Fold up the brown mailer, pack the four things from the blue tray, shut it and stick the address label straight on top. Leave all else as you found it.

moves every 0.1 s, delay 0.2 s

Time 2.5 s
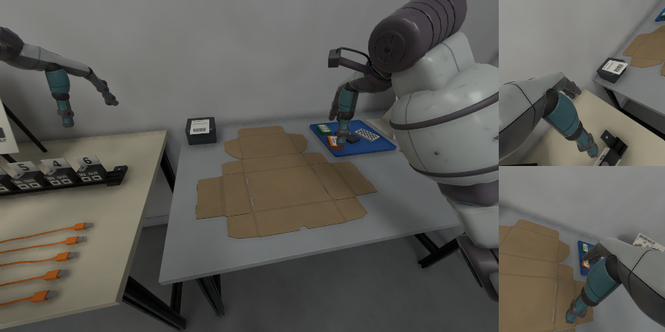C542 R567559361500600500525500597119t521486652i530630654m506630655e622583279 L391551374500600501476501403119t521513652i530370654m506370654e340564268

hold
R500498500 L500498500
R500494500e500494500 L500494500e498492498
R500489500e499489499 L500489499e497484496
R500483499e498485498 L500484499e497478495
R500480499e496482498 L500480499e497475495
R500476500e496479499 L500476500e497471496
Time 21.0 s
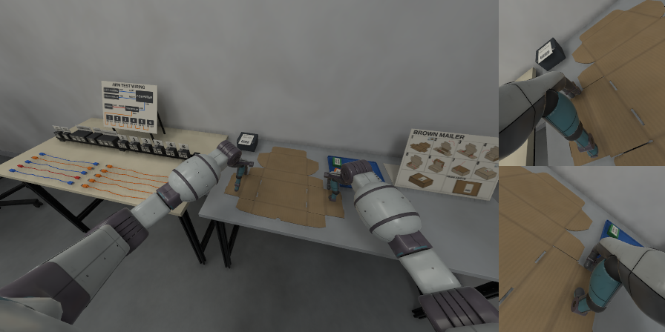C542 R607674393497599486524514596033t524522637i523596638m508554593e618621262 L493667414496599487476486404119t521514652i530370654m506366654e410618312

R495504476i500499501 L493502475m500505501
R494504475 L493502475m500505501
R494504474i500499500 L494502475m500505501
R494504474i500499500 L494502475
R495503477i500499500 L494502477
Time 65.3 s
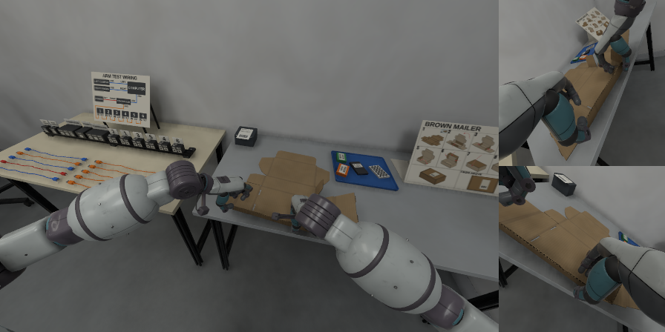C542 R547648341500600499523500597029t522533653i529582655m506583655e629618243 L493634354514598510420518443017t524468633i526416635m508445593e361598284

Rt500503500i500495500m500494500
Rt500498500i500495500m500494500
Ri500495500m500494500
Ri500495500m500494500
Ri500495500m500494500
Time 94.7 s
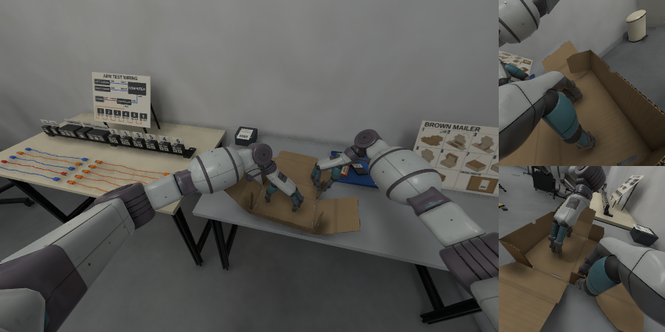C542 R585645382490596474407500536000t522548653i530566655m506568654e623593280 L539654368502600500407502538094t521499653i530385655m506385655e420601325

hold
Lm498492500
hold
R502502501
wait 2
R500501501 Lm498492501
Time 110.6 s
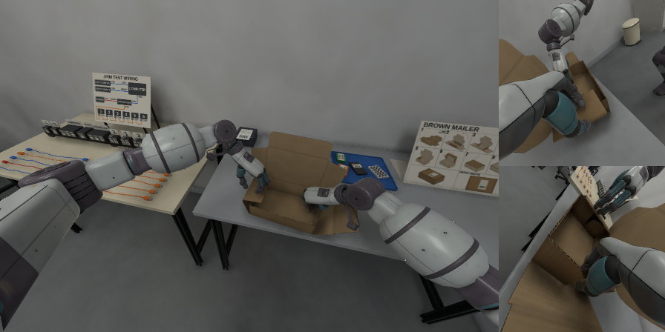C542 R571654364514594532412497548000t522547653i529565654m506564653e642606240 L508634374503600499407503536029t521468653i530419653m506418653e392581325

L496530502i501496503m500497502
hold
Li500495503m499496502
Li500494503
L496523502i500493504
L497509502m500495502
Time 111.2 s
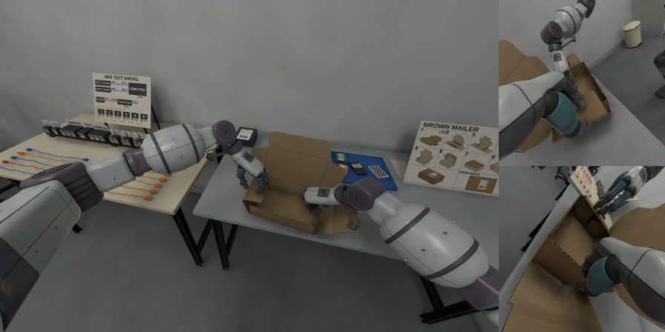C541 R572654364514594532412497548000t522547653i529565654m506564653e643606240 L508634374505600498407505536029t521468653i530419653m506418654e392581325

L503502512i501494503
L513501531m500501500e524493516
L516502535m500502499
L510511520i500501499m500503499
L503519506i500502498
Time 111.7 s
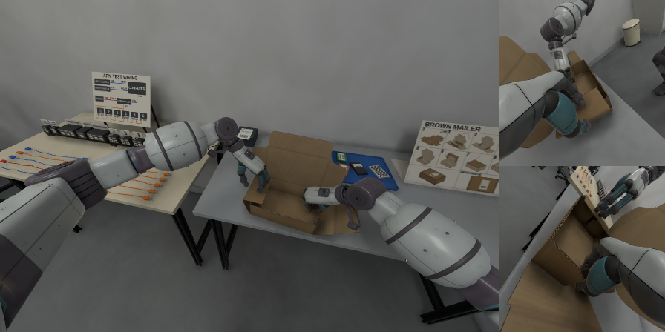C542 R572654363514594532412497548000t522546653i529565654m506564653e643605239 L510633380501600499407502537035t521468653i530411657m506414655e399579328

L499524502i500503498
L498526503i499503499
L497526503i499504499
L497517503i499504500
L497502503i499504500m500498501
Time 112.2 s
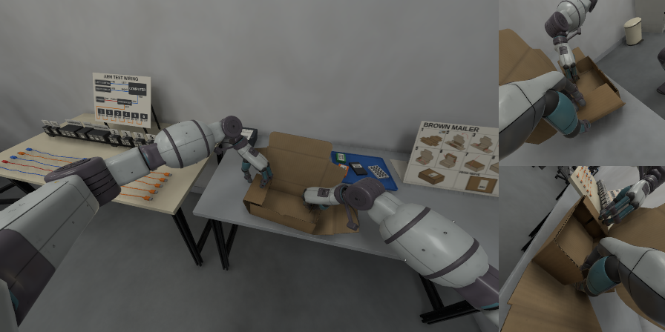C542 R572654364514594532412497548000t522547653i529565654m506564653e643606240 L512635384503600498407504537032t521468653i531413655m506417654e401582330

L498495503502500504500i498505500
L500495503i499506499
L501498501
hold
Li500498501
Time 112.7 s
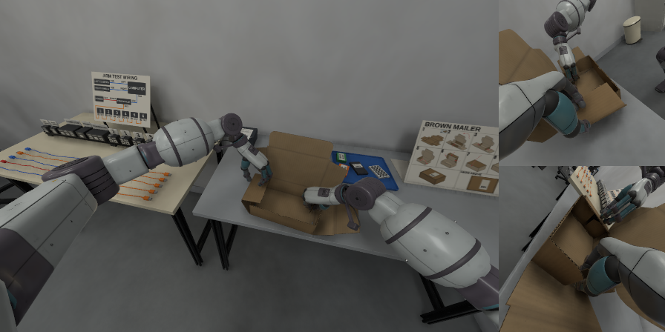C542 R571654363514594532412497548000t522546653i529565654m506564653e643605239 L511633383500600500407500537030t521468653i529419654m506415655e400580329

hold
Li501497501
L501504503
L501505503i501497500
Li500497500e499497501
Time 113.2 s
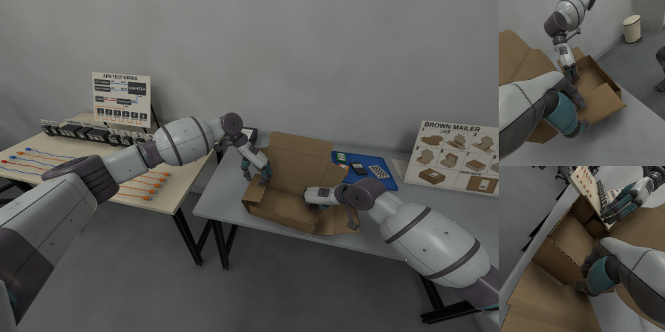C542 R572654363514594532412497548000t522546653i529565654m506564653e643605239 L511633383500600500407500537031t521468653i530417655m506415655e400580329

hold
hold
hold
L492507505496499490500t500502500i499496500m500499500
L485509509492499479500t500506500i499492500m500495500
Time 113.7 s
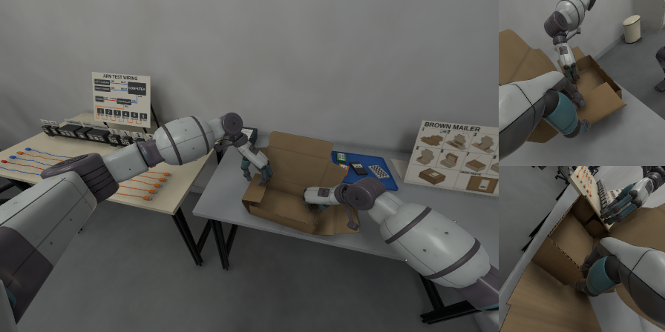C542 R571654363514594532412497548000t522546653i529565654m506564653e643605239 L511633383500600500407500537032t521468653i530416654m506415655e400579330

L485511509491499478500t500509501i499489500m500492500
L494511505493500481500t500511501i500486500m500490500
L500510502494500484500t500509500i500488499m500490500
L501510501494500484500i501497500m500491500
L500512502492500480500i500502501m500494500e507526488
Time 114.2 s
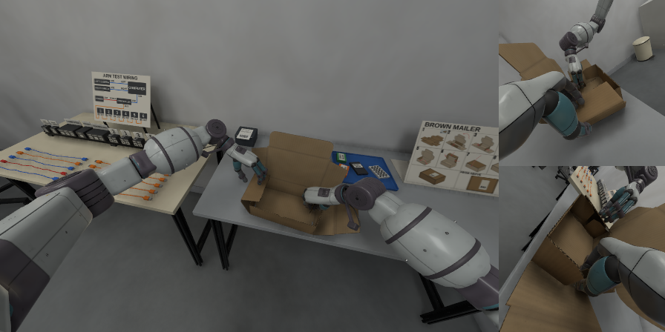C542 R572654363514594532412497548000t522546653i529564654m506564653e643605238 L508635385531594488412533535054t521478654i529401655m506406654e396591321

L501513501491499477500t500496500i500502501m500501500e511529487
L504510498493499482500i500504500m500505500
L510504494496500490500t500495500i500505500
L514501491i500505500m500505500
L515500489t500501500i500501500m501500500
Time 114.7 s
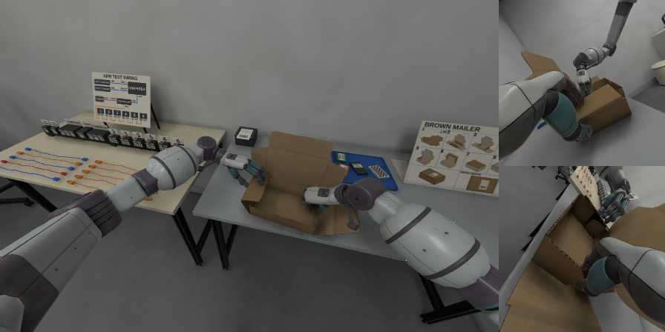C542 R572654363514594531412497548000t522546653i529565654m506564653e643605239 L510639383560577477428564528053t521477653i530403655m506404654e400603316

L513500489500500502500t501491499i500505499m500502499
L511501491501500503500t502481497i500511498m500505499
L507501495t502483497i500509498m500505499
L503501499500500501500t501489499i500504500m500504500
L503501500t500495499i500499500m500501500
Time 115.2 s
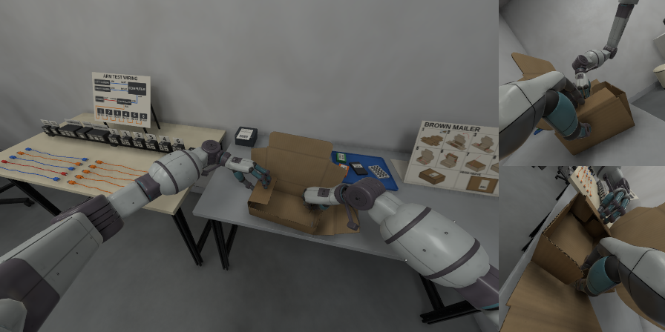C542 R572654363514594531412497548000t522546653i529564654m506564653e643605239 L515638378558579478427562529043t521473653i530411654m506408654e399603315

Lt500496500i500498501
L503502500500500500500m500499500
L502504498502499505500t500496499
L502507495503499511500t501497500i500499500e489487504
L504508495505499515500t501498500i500499500e491481508
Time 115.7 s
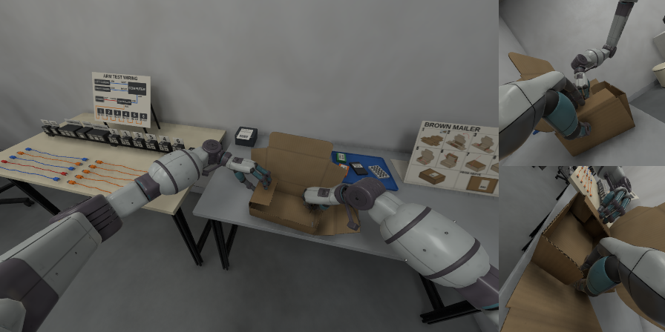C542 R572654363514594531412497548000t522546653i530564654m506564653e643605239 L515638378557580479426560529045t521475653i530410654m506408654e398602315

L505510495505500516500t501499500i500499500e495482510
L504510498504501512500t501500500
L501506500t500501500i500499500
Lm500501501
Lt500501500
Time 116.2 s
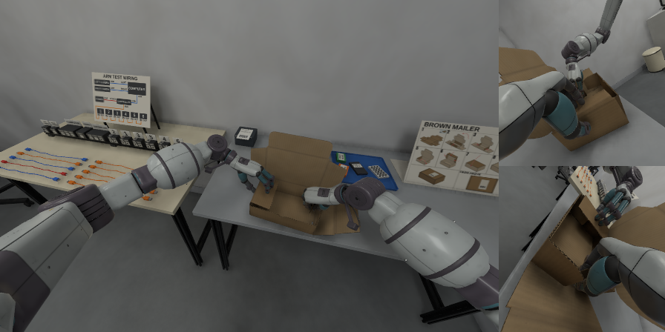C542 R571654363514594532412497548000t522546653i530565654m506564653e643605239 L516640376539591486415541532045t521473653i529408655m506407654e395595319

L501503501500500502500t500503500i500501500
L503505499503500511500
L506508497507500521500m501502500
L507511496510500527500
L507512497509500526500
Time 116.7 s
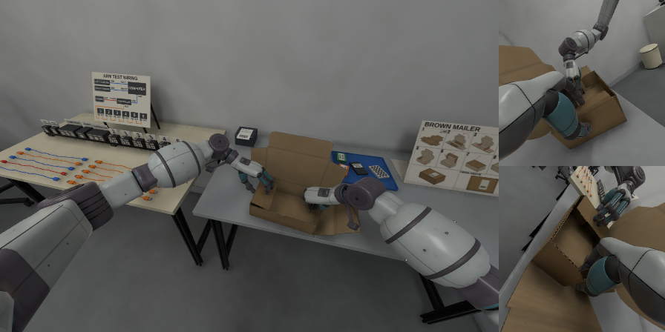C542 R572654363514594531412497548000t522546653i530564654m506564653e643605239 L516642375524597491410526534048t521476653i529408655m506407655e396591321

L504508500506500516500e511482514
L500505501502500507500m500502500
hold
Li501500500
L499506503t500498500m500501500
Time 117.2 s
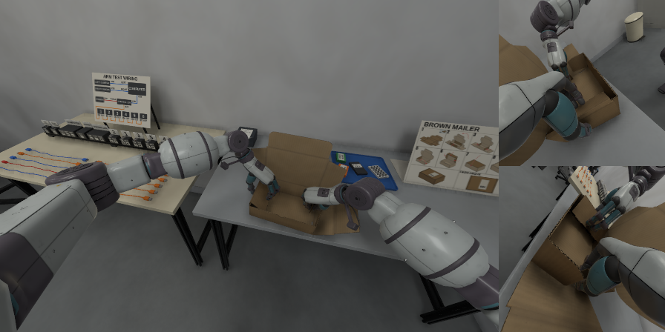C542 R571654363514594532412497548000t522546653i530565654m506564653e643606239 L517644374500600500406500535049t521476653i529408655m506406655e400584328

L499508504500500502500t500495500
L499511505
L498513505501499504500t500501500m499500500
L496514505501499505500t500495499i499504500m500503500
L495515505501500505500
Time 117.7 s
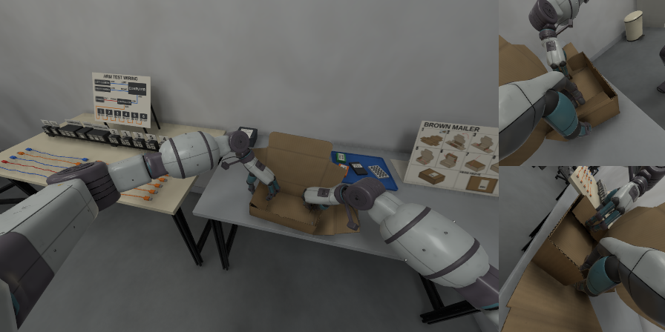C542 R572654364514594532412497548000t522546653i530565654m506564653e643606239 L517645375500600501407499536047t522474653i530407655m506405654e401584328

L494517505501500505500m500504500
L493519505
L493521506
L491522506500499503500
L490523506499499502500
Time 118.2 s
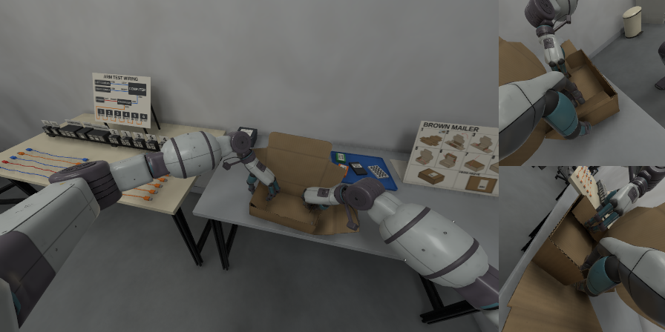C542 R571654364514594532412497548000t522547653i529565654m506564653e643606240 L517646376497600502407496536047t522472653i530406655m506403654e401584329

L490523507499499502500
L489523507499499501500
L488523507499499501500t500499500
L488523507499499501500
L488522507499499501500
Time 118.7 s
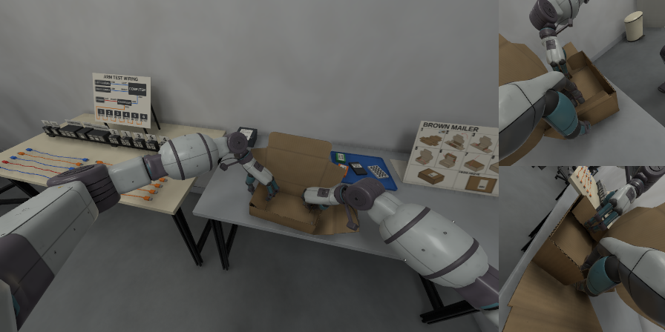C542 R571654364514594532412497548000t522547653i529565654m506564653e642606240 L516646376503600500407503536047t522470652i530404655m506401653e399586327

L488521507499499502500i500509499
L489521507500499503500
hold
hold
L492519506500499506500
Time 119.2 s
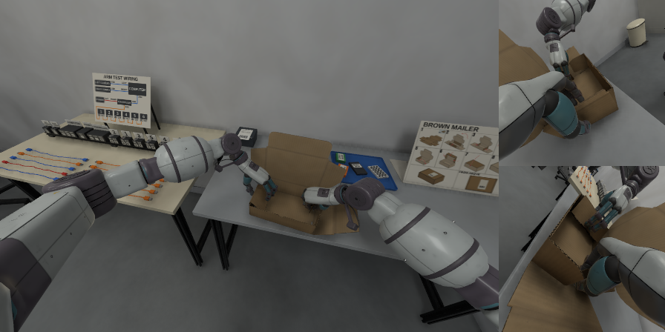C542 R571654364514594532412497548000t522547653i529565654m506564653e642606240 L514647376510599498407510536050t522470653i530399655m506398654e397588325

hold
hold
hold
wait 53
L500504501500499505500
L506491496500499503500
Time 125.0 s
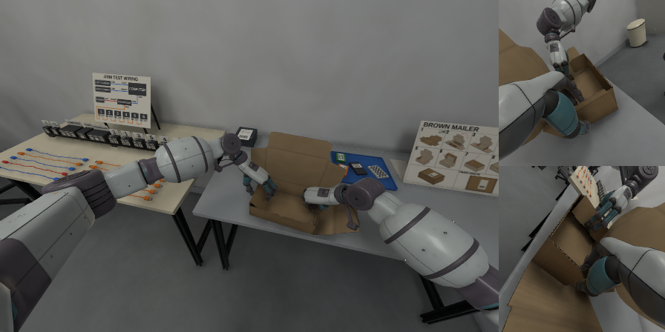C542 R571654364514594532412497548000t522547653i529565654m506564653e642606240 L514647377510599498407510536051t522470653i530399655m506397654e398588325

L501488489499500499500e490493498
L491490483498500496500t500499500
L488497478498500496500t501495499m500502500
L490501479t500498500i500502500
L494503488499500502500t500499500i500503500
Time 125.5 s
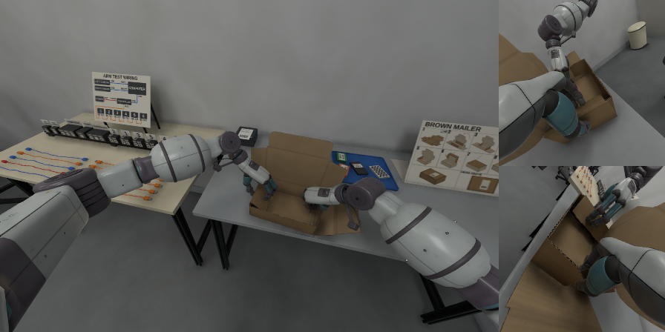C542 R572654363514594531412497548000t522546653i530564654m506564653e643605239 L514642370512599496407513535040t522470653i530411654m506407654e391586321

L498505497500500504500t500499500i500502500m500501500
L499504501500498503500t500499500i500500499m500499500
L497504501500496501500i500499500m500499500
L496504501500494500500t500501500
L497503500500491500500t500500499m500501500
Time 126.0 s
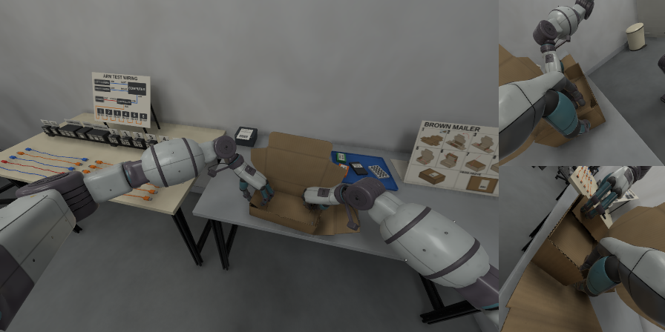C542 R571654363514594531412497548000t522546653i530565654m506564653e643605239 L511642365510599497406510532038t522468652i530411654m506408654e388585319

L498503498499489500500t500501500m500501500
L497503497500486500500t500502500i500499500m500501500e484495492
L497503496500484500500t500505500i500495500m500497499
L498503495500482500500t500503500i500497500m500501499
L499503493500479500500t500505500i500496500m500500499
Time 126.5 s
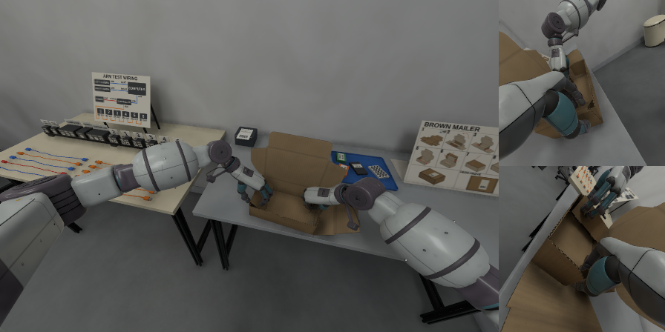C542 R571654363514594532412497548000t522546653i530565654m506564653e643605239 L509642363510599499401510511044t522470652i530408654m506402655e381583316

L500503492500476500500t500510501i500494500m500497499
L503503490500473500500t500514501i500490500m500494499e490514482
L507503490500470501500t500505501i500499501m500501500e498534477
L511503491500468501500t500504500i500498500m499500500e506541479
L513502493500468500500t500499500i500501500m500499500
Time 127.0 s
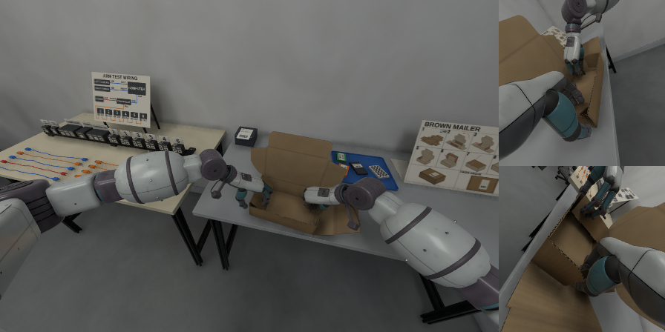C542 R571654363514594531412497548000t522546653i530565654m506564653e643605239 L510643359510599503404510473065t521482653i530399654m506395654e375589307

L511501497501476500500t500497500i500501500m500500501
L507501501501487500500t500492500i500505500m500502501
L504501503501495500500t500492499i500505500m500503500
L503502503t500492499i500505499m500503499
L503502503t500493499i500505499m500504499
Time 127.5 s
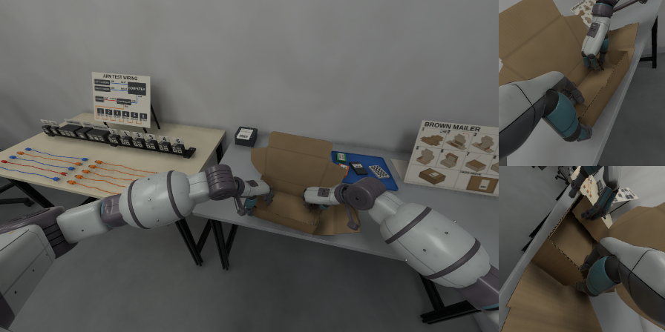C542 R571654363514594531412497548000t522546653i530564654m506564653e643605239 L514643356509599507423511437055t521476653i530404655m506396655e379600303

L503502504t500493500i500505500m500504500
L504501504t500492499i500504500m500504500
L504501504t501491499i500504500m500505500
L503502504t501490498i500505499m500505499
L502503504t501489498i500506499m500505499
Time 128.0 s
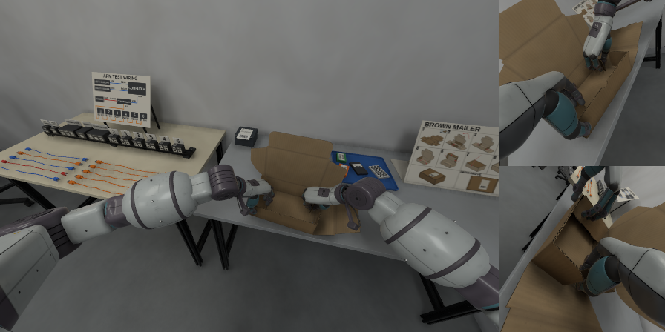C542 R572654363514594531412497548000t522546653i530565654m506564653e643605239 L516642357509599507423511437045t522471653i530410654m506401654e381601304

L502503503t500489498i500505499m500505500
L503503504t500488498i500504500m500505500
Lt500487498i500504500m500505500
Lt501487497i500505499m500505499
Lt501486497i500506499m500506500
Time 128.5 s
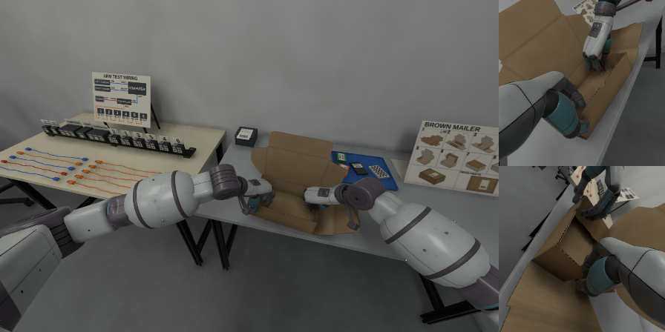C542 R572654363514594532412497548000t522546653i529565654m506564653e643605239 L517643358508599507423511437031t522465652i530418653m506408654e382601305

Lt501485496i500505499m500506499
L501502503t500490498
L499503506499501502500t500496499i500498501m500501500
L496504509497503503500t499500501i500496502
L495506509496502504500t499502501i500495502m499499501
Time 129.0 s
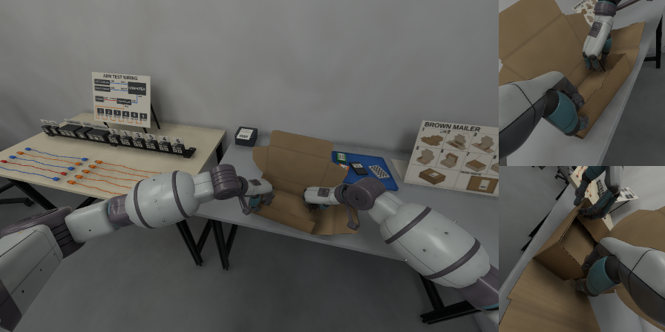C542 R572654363514594532412497548000t522546653i529565654m506564653e643606239 L516643358508599507423510437019t523458651i530424652m506413653e382601305

L495506507497501504500t498503501i500496501
L496505504t498504501i500496501
L497503502499500501500t498505501m500502501
L497503500t499510501i500494501m500500501
L497502500499502500500t499505500i500498500m500504500
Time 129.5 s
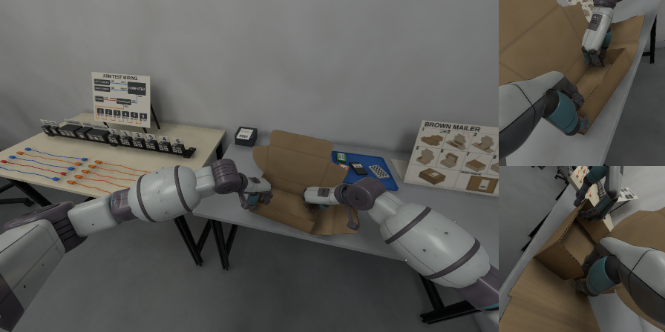C542 R571654363514594532412497548000t522546653i529565654m506564653e643605239 L514644360503600503421504439027t522463653i530418654m506412654e382599307

L496502500499503500500t499507500i500496500m500501500
L496502500500504500500t500501500i500500499m500503500
L496502500500505500500t500504500i500496500m500499499
L495502501500507501500t500501500i500499500m500501499
L494502502499510501500t500504500i500496500m500498499
